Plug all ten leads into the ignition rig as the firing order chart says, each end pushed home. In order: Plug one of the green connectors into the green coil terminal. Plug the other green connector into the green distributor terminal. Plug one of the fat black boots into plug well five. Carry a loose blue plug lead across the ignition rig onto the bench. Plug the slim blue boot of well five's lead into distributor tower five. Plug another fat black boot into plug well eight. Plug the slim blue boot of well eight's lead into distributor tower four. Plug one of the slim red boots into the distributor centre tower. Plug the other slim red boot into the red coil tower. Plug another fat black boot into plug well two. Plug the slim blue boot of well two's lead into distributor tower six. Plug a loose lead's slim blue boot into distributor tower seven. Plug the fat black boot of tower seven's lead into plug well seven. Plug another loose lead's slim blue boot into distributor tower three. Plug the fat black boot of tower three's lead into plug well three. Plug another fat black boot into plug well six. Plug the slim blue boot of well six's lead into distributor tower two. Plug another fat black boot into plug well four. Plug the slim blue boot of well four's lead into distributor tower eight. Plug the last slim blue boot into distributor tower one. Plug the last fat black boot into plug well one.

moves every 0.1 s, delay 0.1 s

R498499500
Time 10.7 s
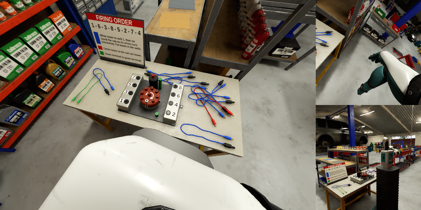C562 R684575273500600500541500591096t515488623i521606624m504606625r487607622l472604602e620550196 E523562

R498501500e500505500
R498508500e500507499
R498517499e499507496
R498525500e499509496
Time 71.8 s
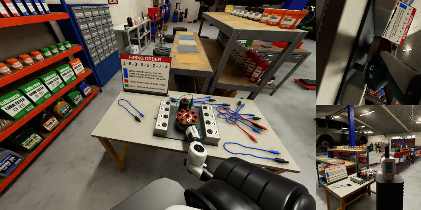C543 R566647345576545548445504584001t517534607i520556609m507543565r490541558l479540552e591614240 E470542

R501492504502503504500t500495500i500504500
R500493504502497503500t499492500i499511499m500500503r500500502l501500502
R499494505501491503500t500493500i498511499m500500505r499500503
R498493505501487503500t500498499i497512499m500500506r499499503l500501504
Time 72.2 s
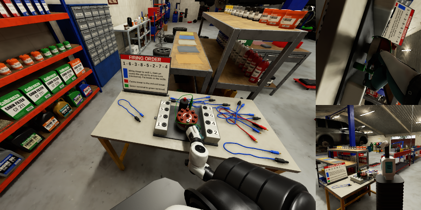C543 R567646345572546552440502580010t517526607i521561607m507543568r491540560l479539554e597608243 E470542

R496492504501485502500i497511500m500500505r500500502l500500503
R494492504501486502500t500502500i494509500m500500503r500500502l500500504
R496494504501489502500m499500503r500500502l500499503
R496496504500491502500r500500502l500500502
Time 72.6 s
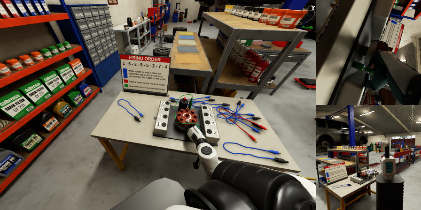C543 R566645346559546566425501566012t517527607i517567606m506543573r490540563l479539559e613584260 E470542

R496498504500492501500i496505501m500501501r500500502
R495499503500495501500r500500502e497462553
Ri497503502e496486523
R497498502
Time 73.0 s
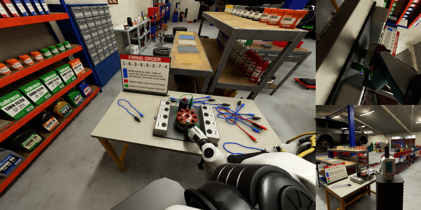C543 R565645346553546571420500560012t517528607i517567607m506544574r490540565l479539559e614568279 E470542

Re499500503
hold
Ri497503501
R499498502500502500500t500502499i499500500r500501500e502509486
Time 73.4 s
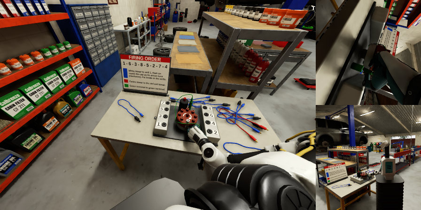C543 R565645346553546571420500560012t517528607i517566607m506544574r490540566l479539559e614567280 E470542

R499498501500505500500t501506497i501496498m500500498r500501499l500500499e504530458
R499498500500508500500t501510496i501491496m500500497r500500497l501500497e501543444
R498498500500507501500t501511496i502490496m500500497r500500497e496537457
Rt501507498i501494498m500500497r500500497
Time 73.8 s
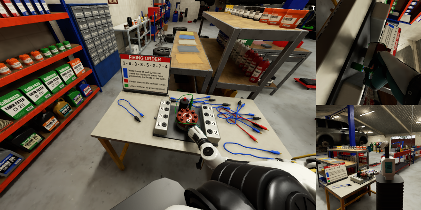C543 R565645346558547567425500566002t518534605i519559604m507544571r490540563l479539557e614581263 E470542

Rt500495502i499506504m500500503r500500502l500500502
R497499501t499493502i498508504m500500503r500500502l500500502
Rt500503499i500497500
Rt502516493i503484492m500500498r500501498l500500498
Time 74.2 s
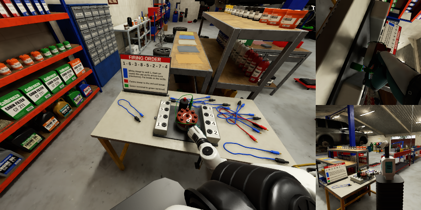C543 R565645346558547566425500566008t517530606i518563607m507544573r490540565l479539558e614582261 E470542

Rt503525486i505477485m500500497r500500497
Ri504483489m500500497
Rt503523486i504482488m500500497r500500497l501501498
Rm500500497r500500497l501501498
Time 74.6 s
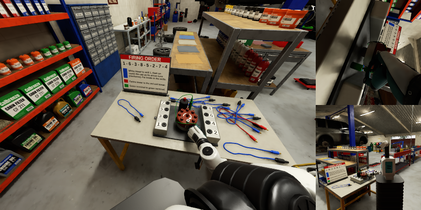C543 R565645346559547566425500566001t518535606i519557606m507544570r490540561l479540556e614582262 E470542

Ri504481487m500500497l501501498
Rm500500497r500500497l500500498
R498500502
Ri504480485m500500497l500500498
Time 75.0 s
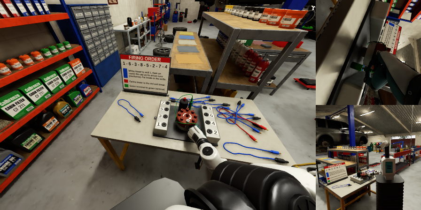C543 R565645346558547566425500566000t518536606i519558607m507544566r491540558l479540553e614582262 E470542

Rr499501498
hold
Rm500501498l500501499
hold
Rr500502499l500501499
Rt502518489i503484489r500501500
R498500501t501507496i501493496
R499500500t500499500i500501500r500499500l500499501
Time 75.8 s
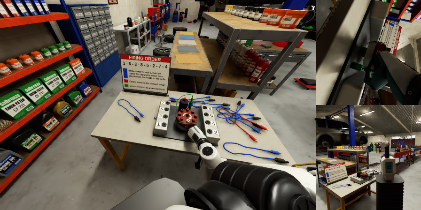C543 R565645346558547566425500566001t517535606i519557607m507545562r490542556l478542551e614582262 E470542

Rt500497500i500503500r500499500
R500500500t500495500i500505500
R501501500500499499500
R501501501500498499500
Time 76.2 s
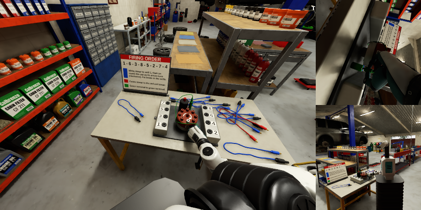C543 R566645346558547566425500566006t517531606i519561607m507545562r490541556l478541552e614580263 E470542

R500500501i499502500m500499505r500500503l500500502
Ri499502501m500498507r500499503l501499503
Rm500499509r500499507
Rt500504501i500496501m499500508r500499508l501499506
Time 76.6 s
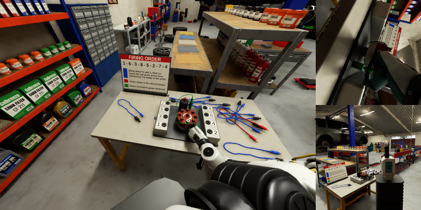C543 R566645346557546567424500565008t517530606i518564607m507543568r490540559l478540554e615577266 E470542

Rt500505500r500500506
Rt500504500i500495500
Rt500503500i500495500
Ri500499500
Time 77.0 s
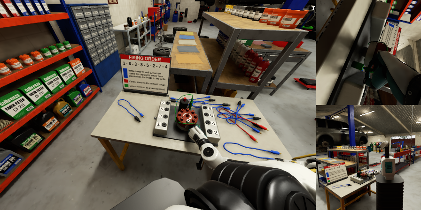C543 R566645346557546567424500565002t517534606i518560608m506543573r490540566l479539559e615577266 E470542

Rt501500499i501496498
Rt502510493i503488492m500500498r500500498l500500498
Rt503519487i505480486m500500497r500500497
Rt503521486i504479485m501500497l501500497
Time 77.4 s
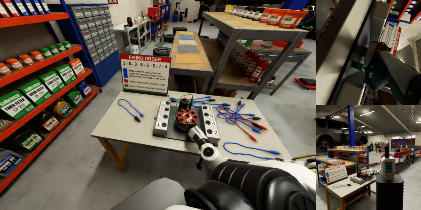C543 R566645346558546567424500565000t518535605i520557607m506544572r490540565l478539558e615577266 E470542

Rt503521486i504478485m501500497r500500497
Rt502521488i504480487m500500497r500500497l501501498
Rt502517491i504483490m500500497l501501498
Rt501512494i503487493m500500497r500500497l500500498
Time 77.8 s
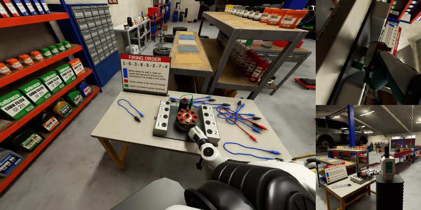C543 R566645346557546567424500565000t518536605i519557607m506543568r490540561l479540555e615577266 E470542

Rt501509495i502489494m500500497l500500498
R499500501m500500497r500501497l500500498
Rm500500497r500501497l500501498
hold
